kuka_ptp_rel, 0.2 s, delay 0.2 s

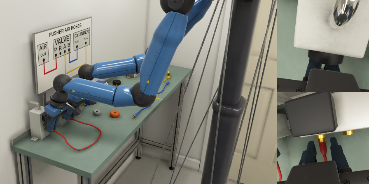R joints -42 31 53 -3 -63 45, 541 181 51, 30 19 -94, 0 -98 -20, 30. L joints 12 8 88 2 -80 -13, 543 309 52, 28 3 -96, -1 -100 -3, 12. Torso joints 820. Base. Camera -249 1284 775, 35 -84 -40, -91 -41 6

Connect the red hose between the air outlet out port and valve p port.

R: PTP_REL {A1 0.04, A2 0.16, A3 -0.34, A4 0.03, A5 0.14, A6 -0.03}
L: PTP_REL {A1 0.00, A2 0.12, A3 -0.22, A4 0.00, A5 0.06, A6 0.00}
L: GRIP(30.4)
SET_base({forward -0.1, left 0.1, turn_left 0.05})
